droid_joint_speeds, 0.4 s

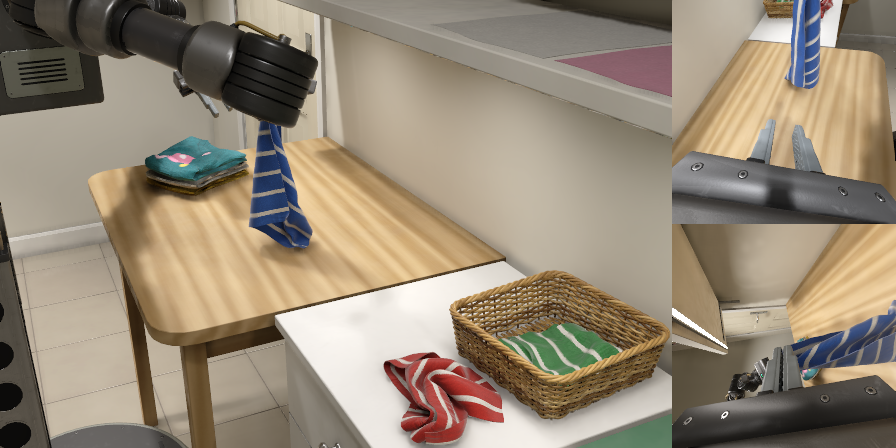R joints 70 58 -97 136 -4 -26 -30, 455 -103 323, 49 79 -37, -2 -42 -91, 2. L joints 65 63 -88 130 -33 -11 50, 427 179 232, 26 -69 -68, -96 -11 -26, 25. Torso joints 863. Camera -36 -1467 691, 37 83 -40, 91 -42 -2

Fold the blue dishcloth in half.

[-0.04, 0.07, 0.01, -0.04, 0.04, 0.20, -0.71, 1.00, -0.12, -0.12, -0.01, -0.14, 0.11, 0.10, -0.08, 0.77, 0.002]
